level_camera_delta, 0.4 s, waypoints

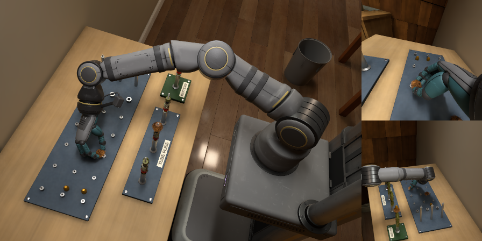R -103 784 375, 42 87 -25, -61 6 -79, 14, tips 13 25 104, 20 53 105, 5 51 105. Base. Camera 802, 14 84 53, 99 -16 0

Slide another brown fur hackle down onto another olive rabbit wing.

R505455497506509505487t501505499i500496499m500496499 B500500500
